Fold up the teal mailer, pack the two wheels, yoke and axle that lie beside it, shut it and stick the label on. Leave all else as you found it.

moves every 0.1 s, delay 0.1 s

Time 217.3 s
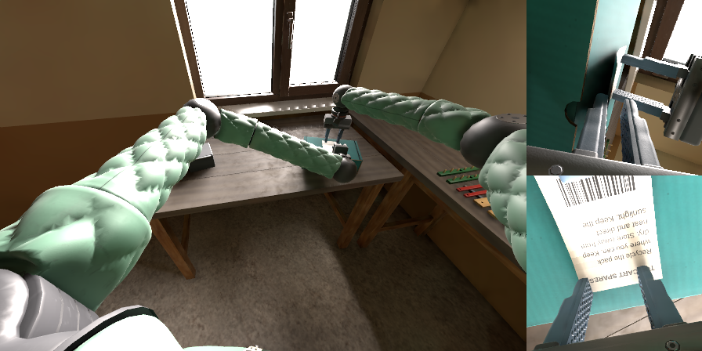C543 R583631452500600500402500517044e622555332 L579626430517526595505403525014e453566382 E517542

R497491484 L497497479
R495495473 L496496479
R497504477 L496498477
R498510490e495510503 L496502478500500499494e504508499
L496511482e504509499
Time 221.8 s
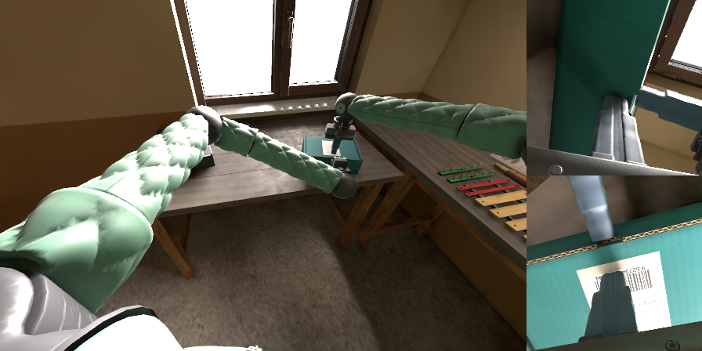C543 R579628429500600500402500517001e641547319 L578635419517527595504404526000e453571382 E517542

R524457493499500500535e507485494 L484487479497500500530
R537466490e514492488 L471481485492500501500
R544478488500500500516e519498483 L461477499487500502516
R549486488e519501483 L455476507485500503500
R550487489500500500516e518502483 L453476509485500503516
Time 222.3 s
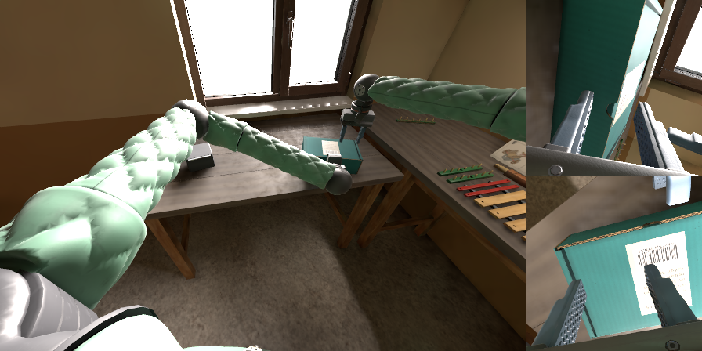C543 R596613425500600500402500517063e652541309 L565628415516539591506408539047e436563383 E517542

R550486488e517501483 L453476508485499503500
R546486488500500500512e514502486 L455475507485499502516
R544487488e512502487 L455475508485500502500
R540488490500500500509e509502490 L455475508485500502512
R533489492 L459478507486500502500
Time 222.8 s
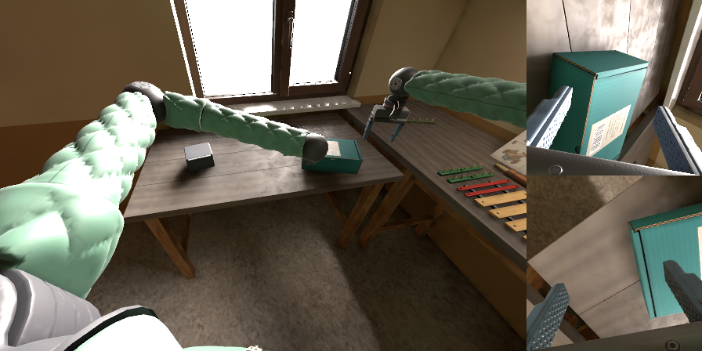C543 R621607419499600500402499517099e663539297 L542615419514562577510422562088e409550379 E517542

R527492493 L464481506488500502509
R515495495 L469483505490500502500
L474486504491500502500
L485491502
L493496501
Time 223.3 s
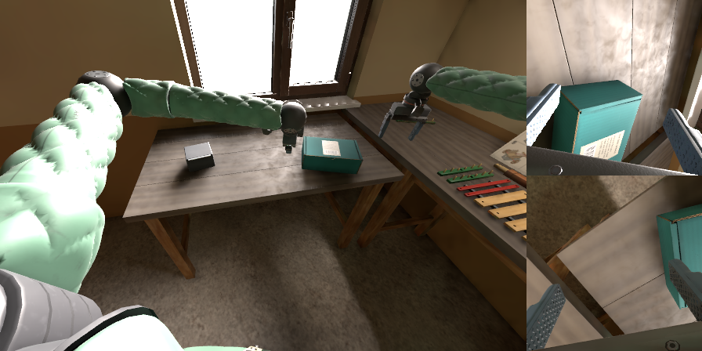C543 R631604417499600500402499517100e665539294 L526607422511576563513436575100e395545374 E517542

hold
hold
hold
hold
R498498499
R498497499
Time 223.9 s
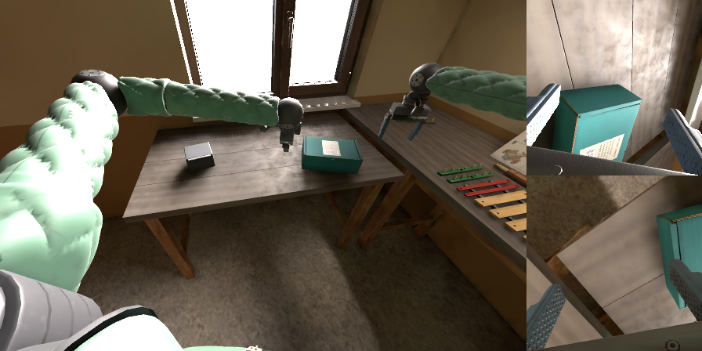C543 R631604417499600500402499517100e665539294 L525607422511577563513436576100e395545374 E517542

hold
R499498499
hold
hold
hold
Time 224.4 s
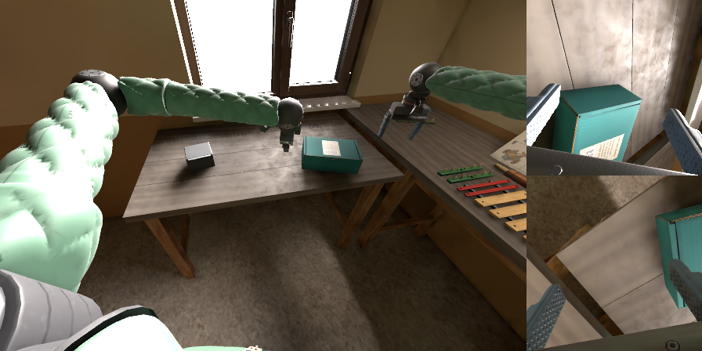C543 R630604417499600500402499517100e665539294 L525607422511577563513436576100e395545374 E517542

hold
hold
hold
hold
hold
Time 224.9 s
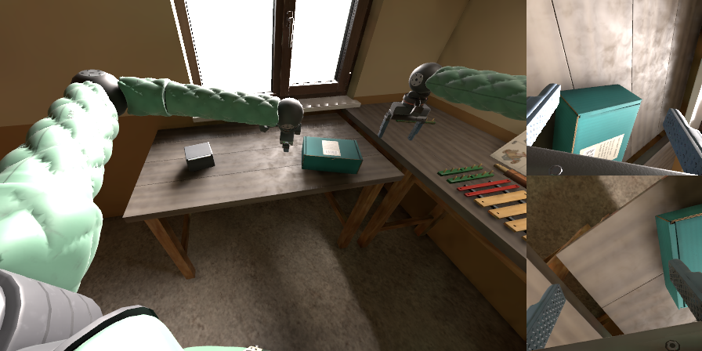C543 R630604417499600500402499517100e665539294 L525607422511577563513436576100e395545374 E517542

done
